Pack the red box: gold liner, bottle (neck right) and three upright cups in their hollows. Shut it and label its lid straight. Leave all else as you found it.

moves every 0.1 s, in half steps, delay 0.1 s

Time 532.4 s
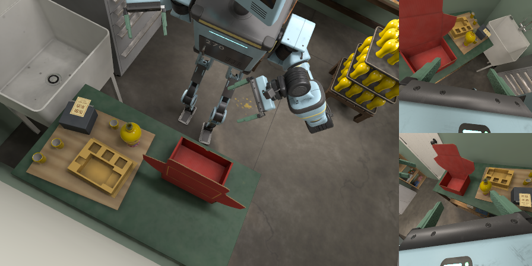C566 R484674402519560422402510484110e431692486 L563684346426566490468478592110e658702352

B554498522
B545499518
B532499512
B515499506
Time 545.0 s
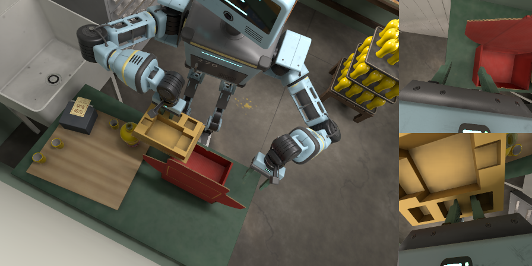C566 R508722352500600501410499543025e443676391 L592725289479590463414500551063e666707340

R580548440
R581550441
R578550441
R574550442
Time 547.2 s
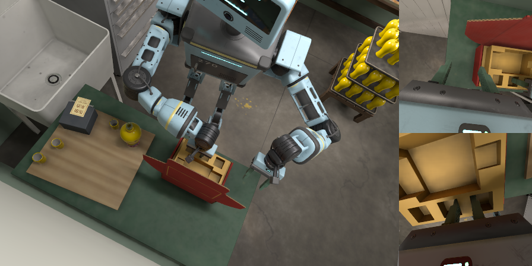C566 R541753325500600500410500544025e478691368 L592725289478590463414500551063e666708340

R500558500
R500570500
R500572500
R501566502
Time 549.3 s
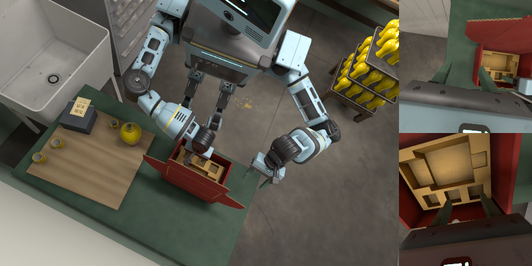C566 R540760326500600499408501540066e477696368 L592725289478590463414500551063e666707340

R433434519490456503500
R420442523488446503500
R415446525487442502500
R415446525487440500500
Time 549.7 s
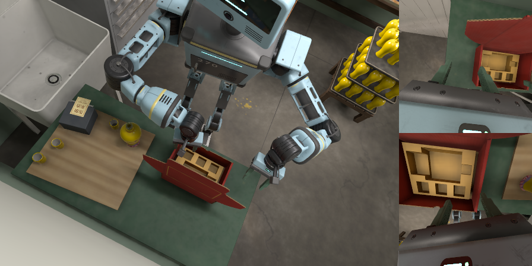C566 R525746330500600490400501506066e463687375 L592725289478590463414500551063e666707340

R414446528486438498500
R414448528486438498500e415480581
R415448527487440495500
R415450527488440493500
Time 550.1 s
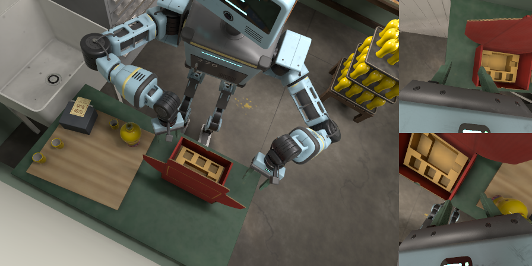C566 R506735336508598481408501462066e443682390 L592725289478590463414500551063e666708340

R415456525489440492500
R412466524489440492500
R410476521489440487500
R407484518489440487500
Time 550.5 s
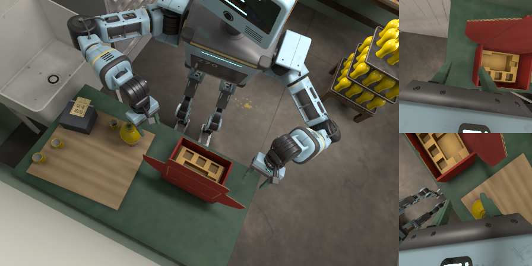C566 R488726341524595480433501426066e429683410 L592725289478590463414500551063e666708340

R404488517491442486500
R407494518492444484500e483514548
R413504517491448477500e489514536
R416516514491456471500
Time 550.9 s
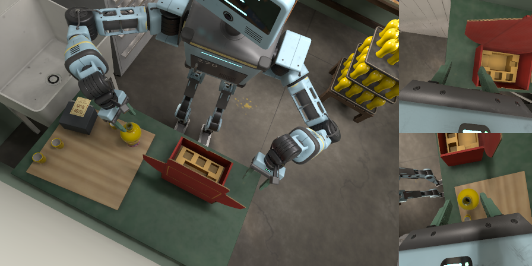C566 R468724345543590488469502405066e423688424 L592725289478590463414500551063e666708340

R425534509490470460500
R432554506492480451500
R437564503494488445500
R445566500494492445500
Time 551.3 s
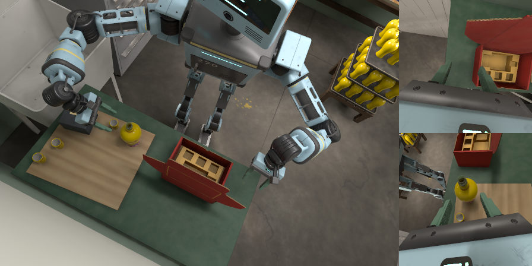C566 R452732347571570494490501401066e422694427 L592725289478590463414500551063e666708340

R460564499495496452500
R478558500495498458500
R502546499497498470500
R521534497499498485500
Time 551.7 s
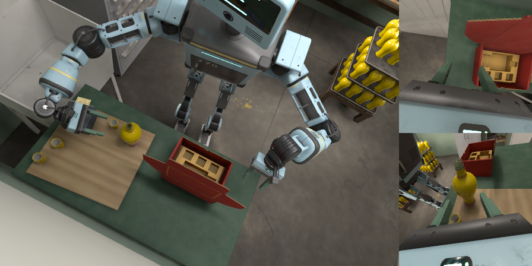C566 R445745348591541494493501400066e426706420 L592725289479590463414500551063e666708340

R525520497499500494500
R521512499
R512506501
hold
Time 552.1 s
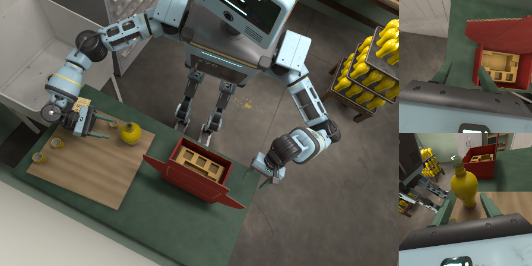C566 R449749347593537494493500400066e428711419 L592725289478590463414500551063e666708340

hold
R506502499500500500540
R515504499498500501540
R527508500499500503540
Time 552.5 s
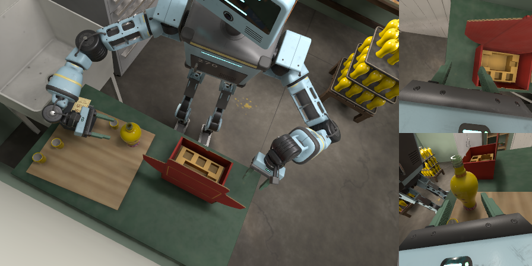C566 R450750347593537494493500400077e427711420 L592725289478590463414500551063e666708340

R536512501
R544518499e497502508
R546520498e498502505
R547518497
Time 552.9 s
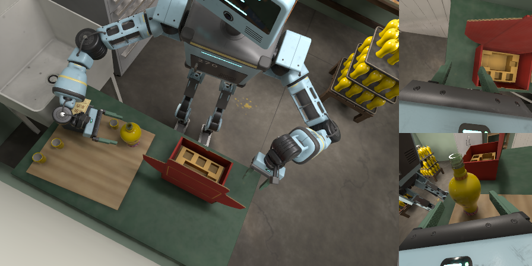C566 R459753347592538494493500400106e427712422 L592725289478590463414500551063e666708340

R543518497
R537516498
R530514499
R521510499
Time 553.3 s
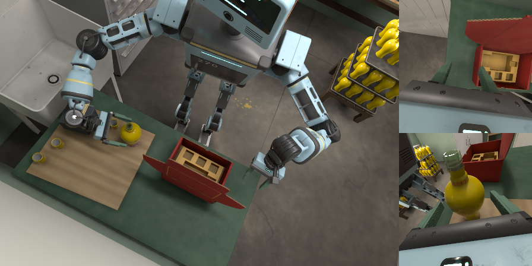C566 R467756347592538494493500400110e427713423 L592725289478590463414500551063e666708340

R514504498
R506502499
hold
hold
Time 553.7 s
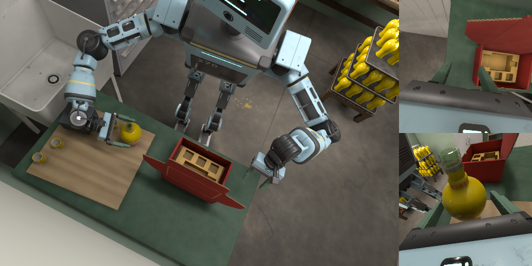C566 R470757346592538494493500400110e427714423 L592725289478590463414500551063e666708340

hold
R500500500500500500460
R500500500500500500460
R500500500500500500460
R500500500500500500460
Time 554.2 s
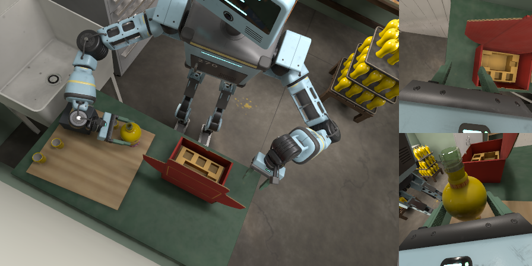C566 R470757346592538494493500400088e427714423 L592725289478590463414500551063e666708340

R500500500500500500490
R500500500500498500490
R500496500500500500490
R500488500
R502476499500504504500
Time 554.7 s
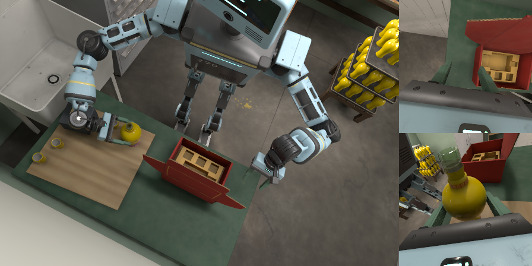C566 R470757346592538494494500400088e427714423 L592725289478590463414500551063e666708340

R508464498503510510500
R516460497506522517500
R524464495509534529500
R526466494513542536500
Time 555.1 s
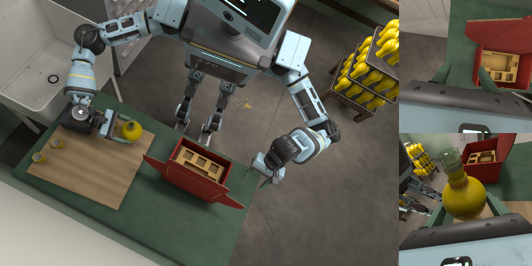C566 R472752346588546487485502401088e424709428 L592725289478590463414500551063e666708340

R529468495514546538500e484442536
R530468497517546536500e491446518
R529468500519544531500e496452497
R527470500522542527500
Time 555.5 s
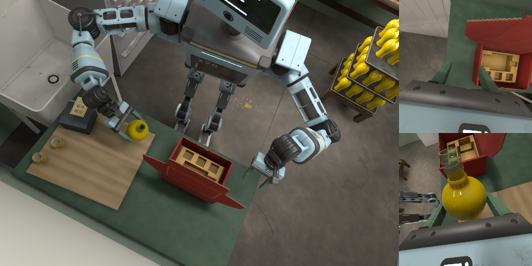C566 R478745345564570469453503412088e421698435 L592725289478590463414500551063e666708340

R526474503524542526500
R527472500526546525500
R527476496526550523500
R530480492524554517500
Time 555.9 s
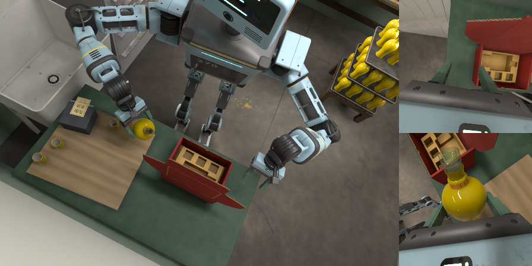C566 R484740345537587466427504432088e422690428 L592724289479590463414500551063e666708340

R533486491519558513500
R534492488517560507500
R535494485517560503500
R534494488516560501500e539476433
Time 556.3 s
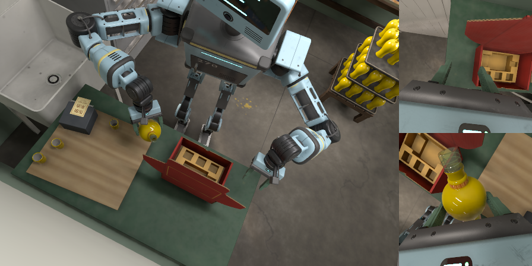C566 R490737343513594470405503468088e427684413 L592725289479590463414500551063e666708340

R536492487516560501500e540474436
R537492489517562499500e547482435
R537492489516562497500e546484443
R537492489515560495500
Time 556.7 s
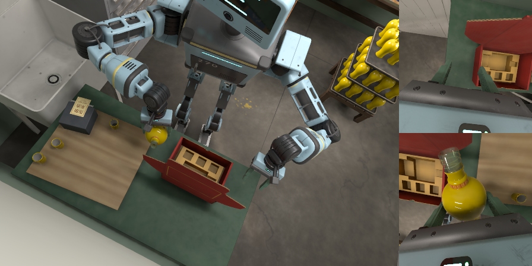C566 R498736340501598479401504513088e436680398 L592725289479590463414500551063e666708340

R539490488514560493500
R541494489515560490500
R541492489515560489500
R541492489513560489500
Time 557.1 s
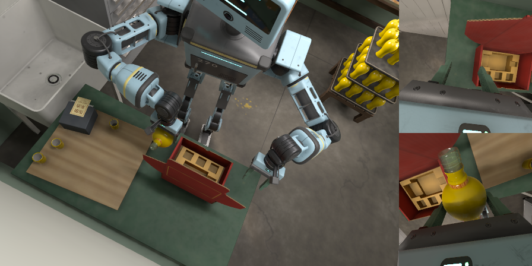C566 R506735337499600491417504555088e445678388 L592725289479590463414500551063e666708340

R542490486512560488500
R544492486510558484500e527496478
R544494481507558483500
R547498473506560484500
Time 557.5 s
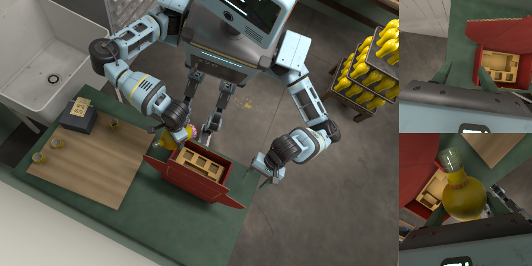C566 R515734334506600499449504586088e452679383 L592725289479590463414500551063e666708340

R552508460504560480500
R557518448505560478500
R560524436501558475500
R561526429497558475500
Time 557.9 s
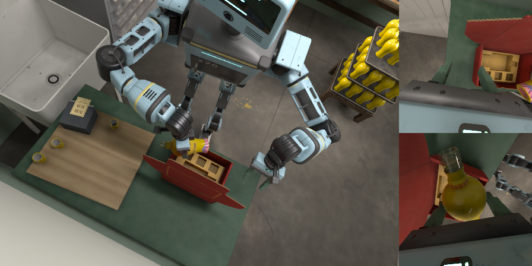C566 R526736326519598497492504600088e458682378 L592725289479590463414500551063e666708340

R558530430496554478500
R550534438495548480500
R535546452495536485500
R519558466497522490500
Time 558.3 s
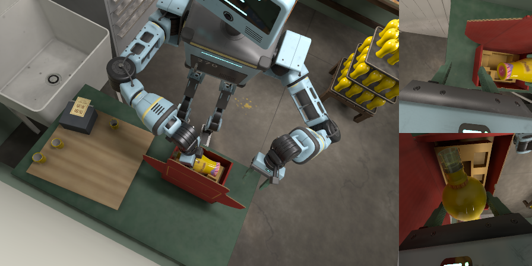C566 R539742312531594485533504594088e466688373 L592725289479590463414500551063e666708340

R507564481497510495500
R497562490
R496548495
R496530497
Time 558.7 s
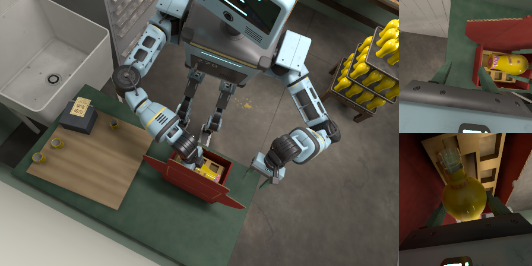C566 R541756307534592480543503590088e469696372 L592725289478590463414500551063e666708340

R500512500
R500502500500500500500
hold
hold
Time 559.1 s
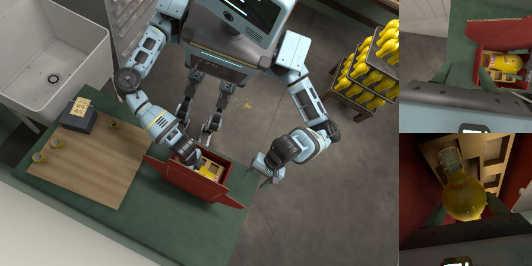C566 R541760306534592481543504590088e469699372 L592725289478590463414500551063e666708340

hold
R498500501501502502500
R496504500502502504500
R493512499503502505500
R491518500503502507500
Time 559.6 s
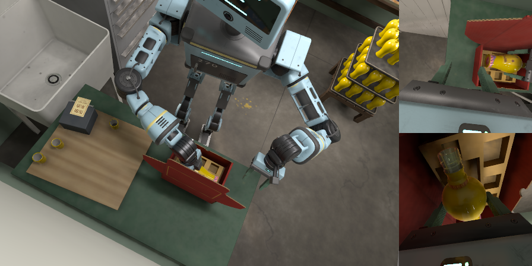C566 R540761306532593481544503590088e470699371 L592725289478590463414500551063e666708340

R497522499503502505500
R504522498
R507520497
R507516497
